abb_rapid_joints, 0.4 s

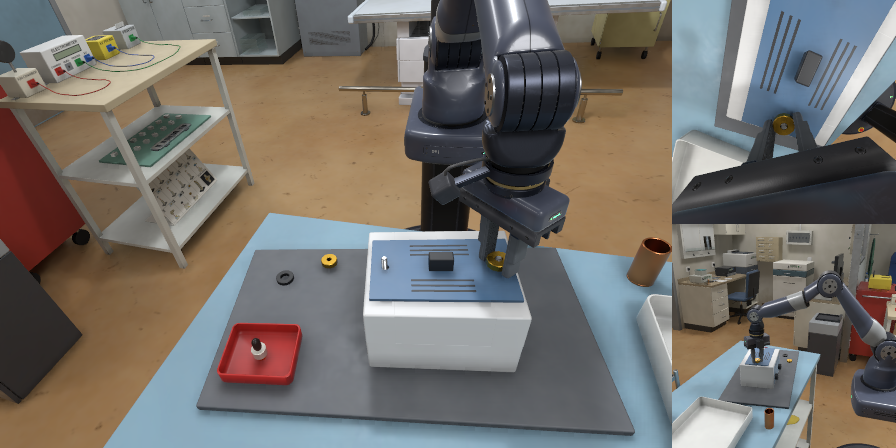R joints -7 50 61 0 70 52, 619 68 952, -1 1 -100, -72 -70 0, 28. Torso joints 507. Base. Camera 1026 -7 1345, -73 -25 -63, -23 97 -12
MoveAbsJ [-6.7,49.7,60.6,0.4,70.0,52.3], vmax, fine, tool0;
g_MoveTo 28.3;
Set_torso [507.2];
Set_base [0.0,0.0,0.0];

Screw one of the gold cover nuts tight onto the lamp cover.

MoveAbsJ [-6.6,49.7,60.5,0.4,70.1,61.6], vmax, fine, tool0;
g_MoveTo 12.5;
Set_base [0.0,0.1,0.0];
